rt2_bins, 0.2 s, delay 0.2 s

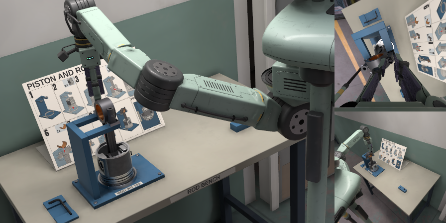R 759 122 1054, 0 0 -100, 71 -70 0, 20. Base. Camera -239 1142 1711, 53 -71 -47, -83 -54 -11

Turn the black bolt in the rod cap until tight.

0 128 128 128 128 128 218 213 128 128 128
